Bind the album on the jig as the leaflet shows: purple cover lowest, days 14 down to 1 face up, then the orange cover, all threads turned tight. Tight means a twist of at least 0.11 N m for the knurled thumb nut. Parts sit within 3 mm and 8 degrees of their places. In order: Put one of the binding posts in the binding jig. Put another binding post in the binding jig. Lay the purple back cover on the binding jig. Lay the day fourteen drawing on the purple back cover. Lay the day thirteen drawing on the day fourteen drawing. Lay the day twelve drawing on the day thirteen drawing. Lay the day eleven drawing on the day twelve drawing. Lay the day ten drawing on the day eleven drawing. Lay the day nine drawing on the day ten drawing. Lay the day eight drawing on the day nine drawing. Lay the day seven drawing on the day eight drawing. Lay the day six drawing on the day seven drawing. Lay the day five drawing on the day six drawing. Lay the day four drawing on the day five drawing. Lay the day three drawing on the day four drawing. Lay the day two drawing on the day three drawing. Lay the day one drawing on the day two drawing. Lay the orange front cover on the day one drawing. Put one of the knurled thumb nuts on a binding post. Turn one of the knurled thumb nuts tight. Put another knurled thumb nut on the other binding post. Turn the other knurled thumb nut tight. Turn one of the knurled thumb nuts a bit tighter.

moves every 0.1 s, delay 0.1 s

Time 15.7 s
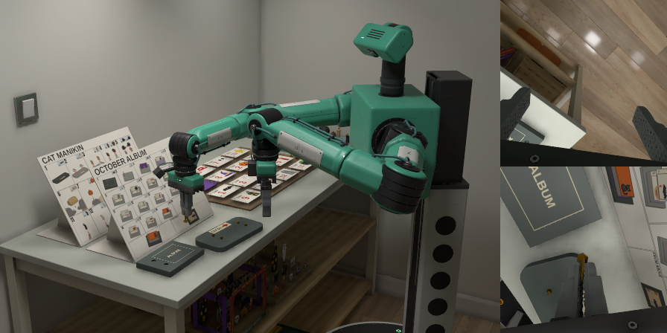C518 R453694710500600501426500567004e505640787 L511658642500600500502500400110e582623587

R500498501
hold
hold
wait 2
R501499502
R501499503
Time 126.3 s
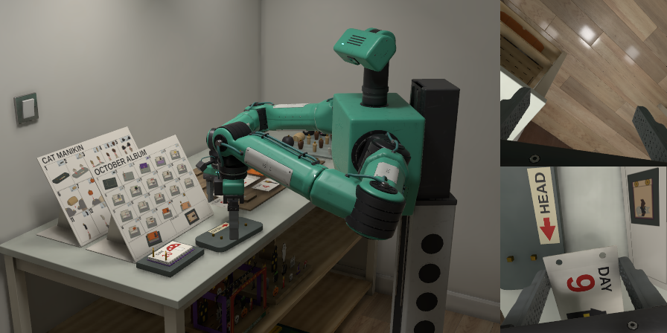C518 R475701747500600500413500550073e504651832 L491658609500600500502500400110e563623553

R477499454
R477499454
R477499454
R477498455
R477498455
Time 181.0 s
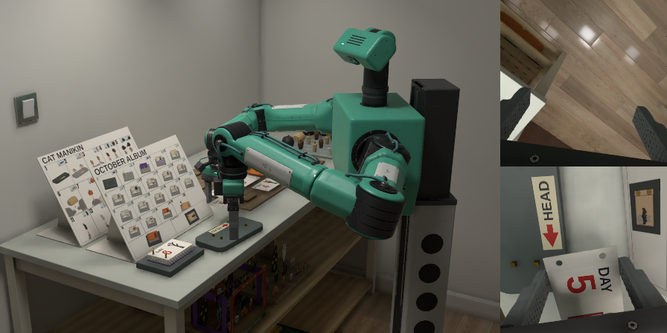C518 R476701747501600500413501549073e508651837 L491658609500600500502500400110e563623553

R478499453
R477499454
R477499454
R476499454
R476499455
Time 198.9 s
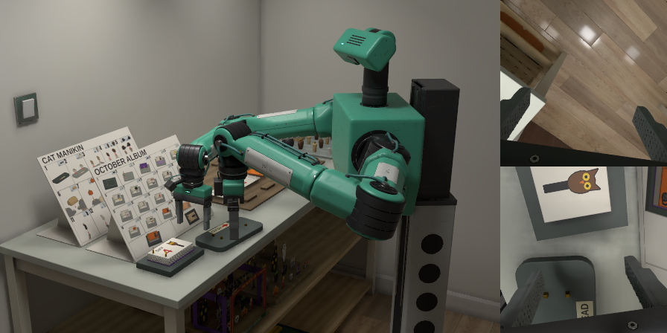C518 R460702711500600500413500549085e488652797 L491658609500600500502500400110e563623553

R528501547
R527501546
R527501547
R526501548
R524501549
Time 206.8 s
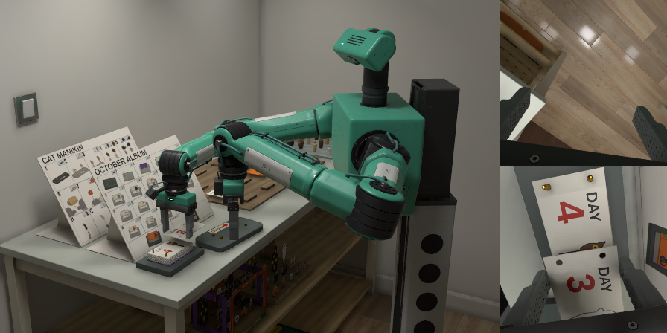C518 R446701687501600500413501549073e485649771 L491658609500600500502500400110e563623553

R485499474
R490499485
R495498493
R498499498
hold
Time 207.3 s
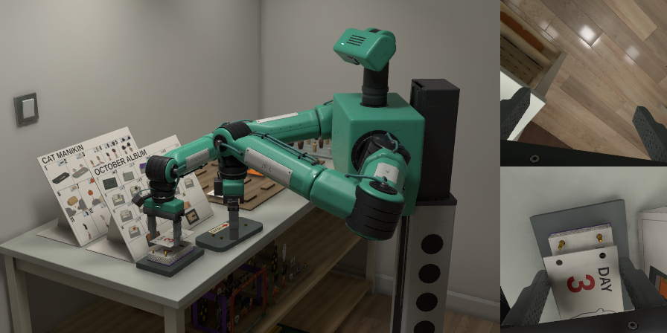C518 R441701679500600500413500549073e486648761 L491658609500600500502500400110e563623553

hold
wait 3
R501498503
hold
hold
hold
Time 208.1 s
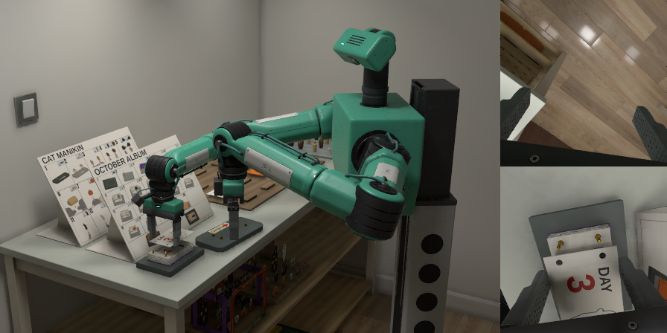C518 R440701679500600500413500549073e486648761 L491658609500600500502500400110e563623553

R499502496
R497504493
R498505495
R500505499
R501505501
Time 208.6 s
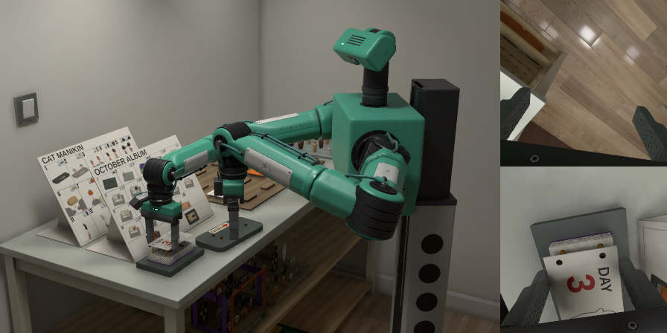C518 R439704677500600500413500549073e487648757 L491658609500600500502500400110e563623553

R501505502
R501508501
R501510501
R501506501500499500500
hold
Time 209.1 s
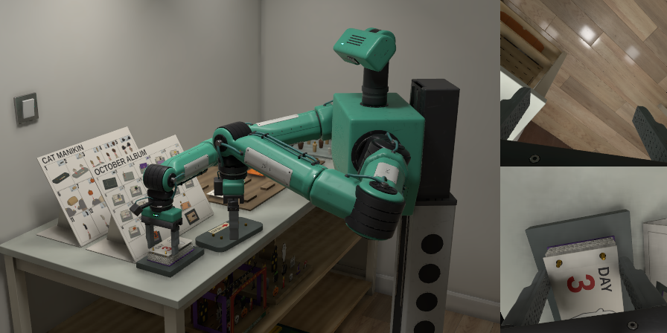C518 R439708677500600500413500549073e487651757 L491658609500600500502500400110e563623553

R501499501
hold
R501499501500500500510
R501499501500500500509
hold
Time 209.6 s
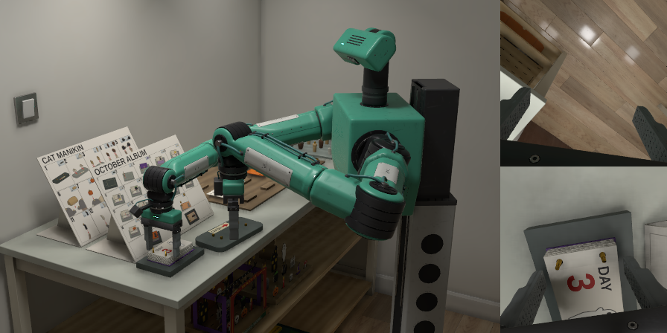C518 R439708677500600500413500549083e487651757 L491658609500600500502500400110e563623553

hold
R501497502
R502488503
R504481507500500501503
R513483520
R521489535
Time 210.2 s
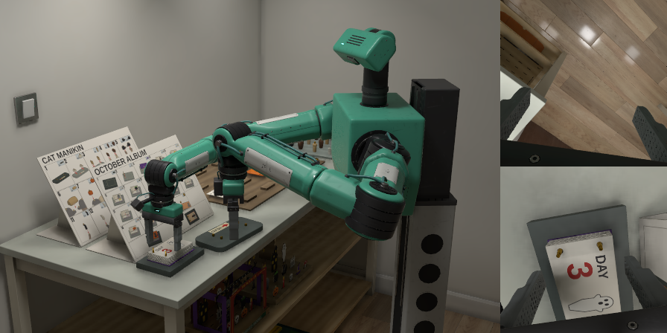C518 R441703679499600500413499548085e486649759 L491658609500600500502500400110e563623553

R525495545
R527499548
R528501548500501499500
R528501548
R528500549
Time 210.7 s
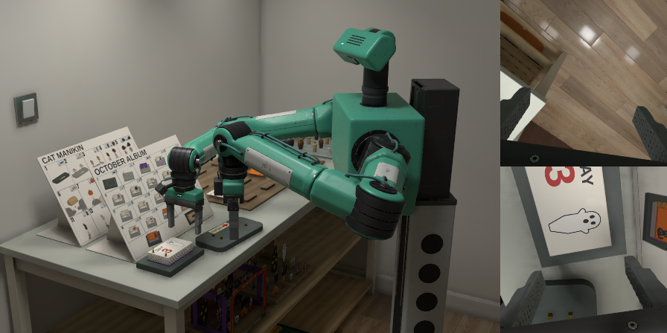C518 R456702706499600500413499549085e487651794 L491658609500600500502500400110e563623553

R528500549
R528501549
R528501549
R528501548
R528501549
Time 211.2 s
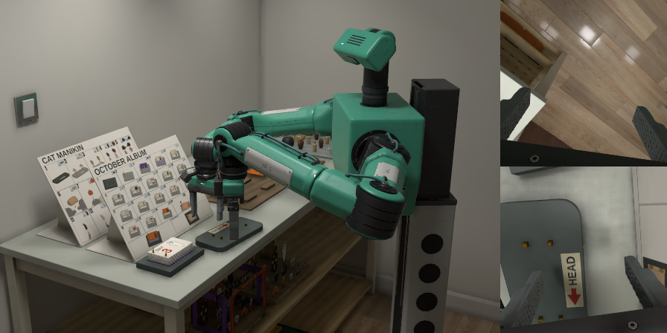C518 R470702732499600500413499549085e498652822 L491658609500600500502500400110e563623553

R527501550
R525501550
R523500551
R520500552
R517501553
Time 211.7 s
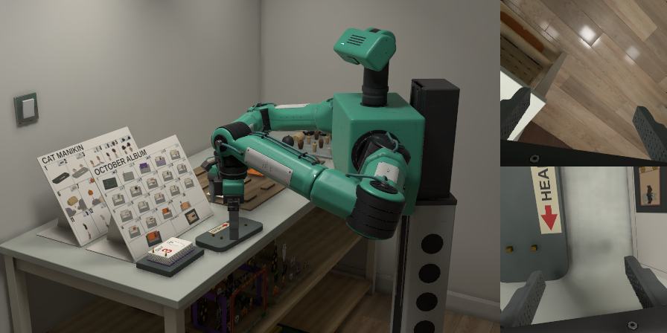C518 R482702757500600500413500549085e512651842 L491658609500600500502500400110e563623553

R514501554
R511500554
R509500554
R506501555
R503500555
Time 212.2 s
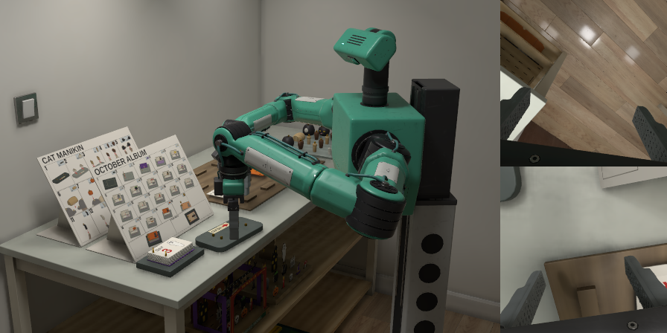C518 R488703787500600500413500549085e538646863 L491658609500600500502500400110e563623553

R501500555500501500500
R500500555
R499500555
R499500554
R499500554
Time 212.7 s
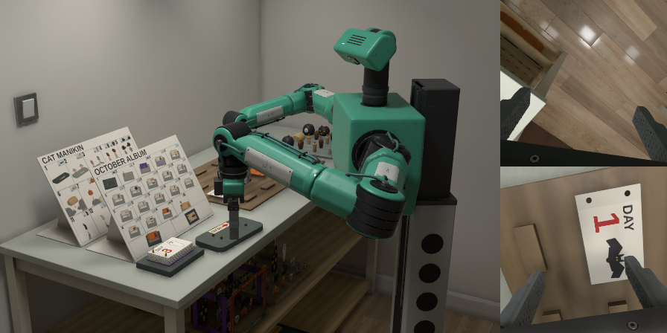C518 R488704817500600499413501550085e561639872 L491657609500600500502500400110e563623553

R499500554
R499500554
R499500555
R499500555501500501500
R499500554
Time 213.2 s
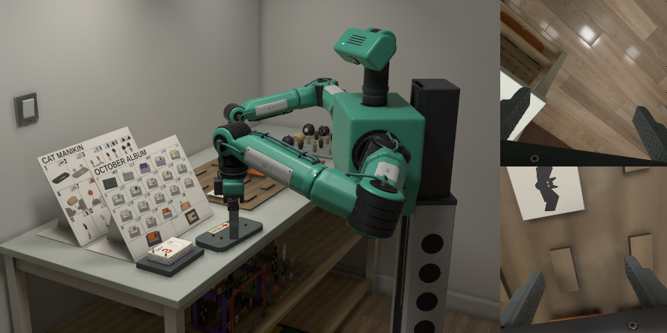C518 R487704851500600499413500550085e576633875 L491657609500600500502500400110e563623553

R500499553
R500500551
R500500543
R500499532
R500499520
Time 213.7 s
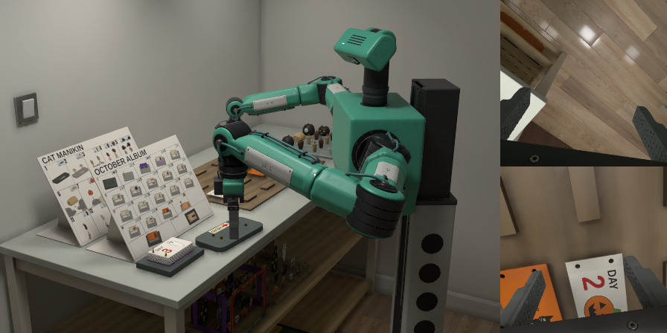C518 R486705876500600499413500550085e578632875 L491657609500600500502500400110e563623553

R500499511
hold
hold
hold
hold
R501499500500501500500
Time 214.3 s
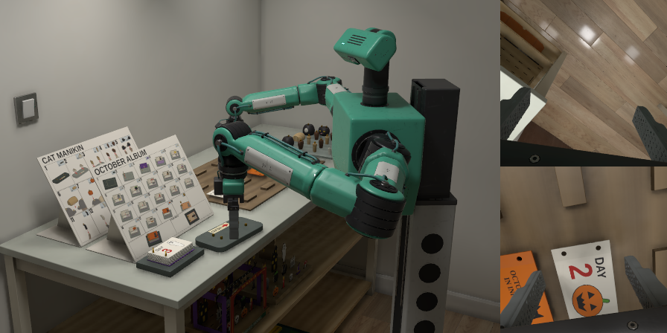C518 R486705879500600500413500550085e578633875 L491657609500600500502500400110e563623553

R501499498
hold
hold
hold
R502505501
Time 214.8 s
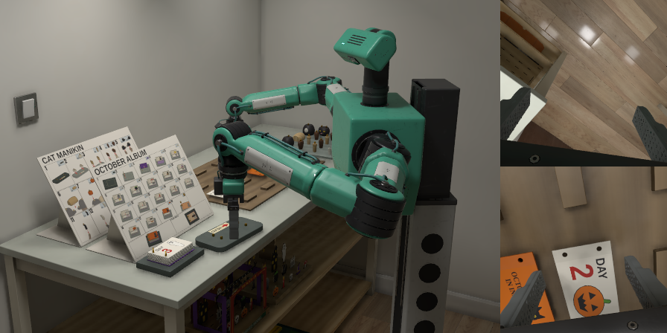C518 R486705879500600500414500551085e578633875 L491657609500600500502500400110e563623553

R503512503
R503514503
R503513502
R503511501
R501509501
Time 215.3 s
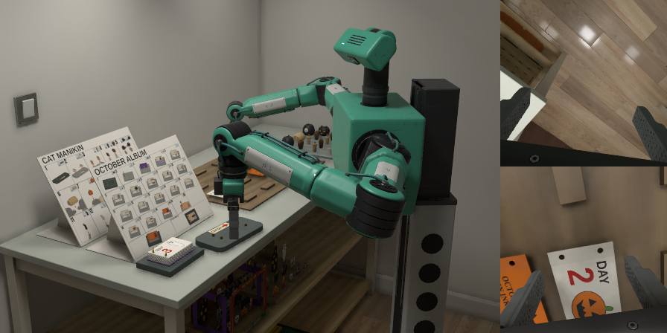C518 R487711880500600500414500551085e577633875 L491657609500600500502500400110e563623553

R501507500
R501505499
hold
hold
R501499500500499500485
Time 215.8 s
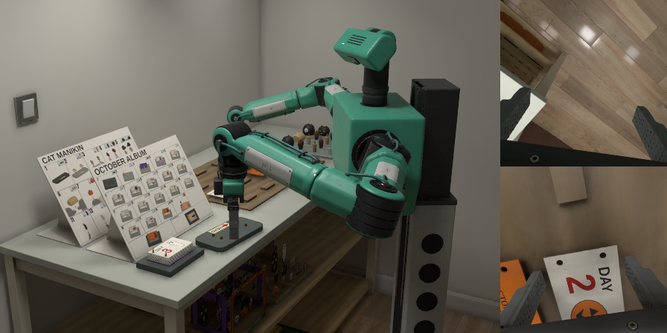C518 R487715880500600500414500551085e577634875 L491657609500600500502500400110e563623553

hold
hold
hold
R500497499
R501489499500500500496
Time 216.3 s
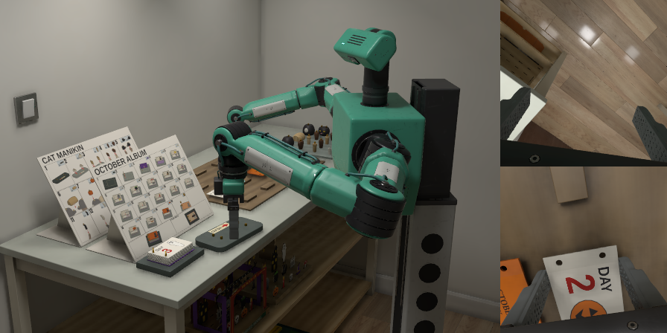C518 R487714880500600500413500550073e576634875 L491657609500600500502500400110e563623553

R501479498
R501471491
R501469481
R502479467
R501491455
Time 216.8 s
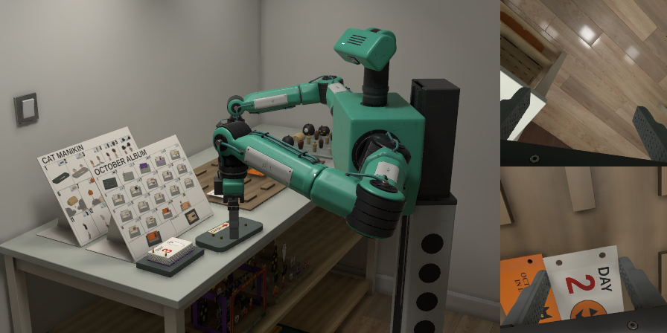C518 R487702872500600500413500550073e579632875 L491657609500600500502500400110e563623553

R501498449
R501500446
R501499446
R501499446
R501499447
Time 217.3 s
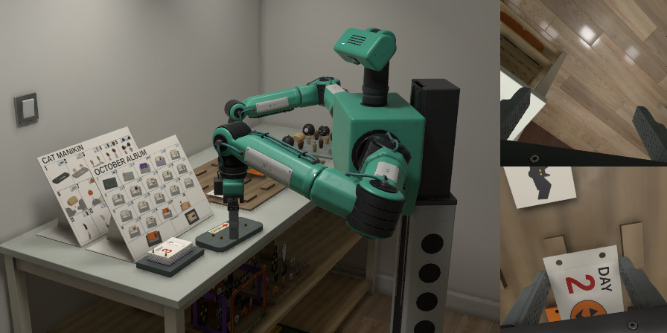C518 R487701843500600500413500550073e574634874 L491657609500600500502500400110e563623553

R501499447e477506497 Le499500501
R501500447
R501499447
R502500446
R501499447e465510491
